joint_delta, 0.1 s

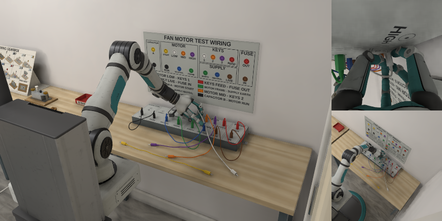R joints -11 50 86 -72 55 100, 745 -71 73, 35 -73 -59, 62 -29 73, 0, tips 0 -6 133, 28 -8 146, 5 3 133, -6 2 134, -112 -36 129. Torso joints 604. Base. Camera -489 -626 814, 75 47 -46, 51 -86 -5

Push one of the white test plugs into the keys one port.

R499501500499501501500t500503495i547483504m498501498r504500496l501500502 B500500500
